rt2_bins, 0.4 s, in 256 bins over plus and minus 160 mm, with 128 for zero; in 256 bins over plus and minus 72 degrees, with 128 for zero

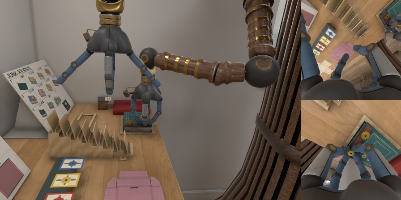R 469 -55 59, 0 0 -100, 10 -100 0, 17, tips 0 -18 178, 19 -2 178, 1 19 178, -18 1 178. L 540 201 269, 0 0 -100, 29 -96 0, 24, tips 0 22 179, 146 0 157, 0 -21 178, -146 0 158. Base. Camera 318 795 434, 15 -94 -30, -98 -18 6

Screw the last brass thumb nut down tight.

0 128 128 128 128 127 47 252 128 128 128 128 129 128 128 128 128 128 128 128 128 128 128 128 128 128 223 128 128 128 128 128 128 128 128 128 128 128 128 128 128 128
